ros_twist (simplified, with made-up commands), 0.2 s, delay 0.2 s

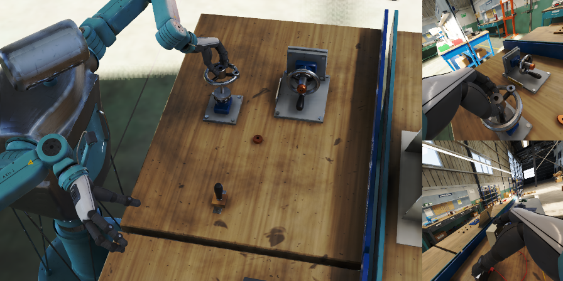R 452 -425 440, 87 -2 -49, 8 -98 18, 96, tips 15 -12 123, 21 106 124, 4 106 125. L 462 335 185, 38 -13 -92, -32 -95 0, 24, tips 15 -25 124, 24 -64 126, 6 -64 126. Base. Camera 852 -1076 1507, -20 63 -75, 97 22 -7

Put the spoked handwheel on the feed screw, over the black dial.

right_twist: {linear: {x: 0.000, y: 0.000, z: 0.000}, angular: {x: 0.00, y: 0.00, z: 0.00}}
right_gripper: {position: 0.096}
right_thumb: {thumb_x: 0.000, thumb_y: 0.000, thumb_z: 0.000}
right_index: {index_x: 0.000, index_y: 0.000, index_z: 0.000}
right_middle: {middle_x: 0.000, middle_y: 0.000, middle_z: 0.000}
left_twist: {linear: {x: 0.002, y: 0.001, z: -0.044}, angular: {x: 0.00, y: 0.00, z: 0.00}}
left_gripper: {position: 0.009}
left_thumb: {thumb_x: 0.006, thumb_y: 0.003, thumb_z: 0.000}
left_index: {index_x: 0.000, index_y: 0.000, index_z: 0.000}
left_middle: {middle_x: 0.000, middle_y: 0.000, middle_z: 0.000}
cmd_vel: {linear: {x: 0.000, y: 0.000}, angular: {z: 0.00}}
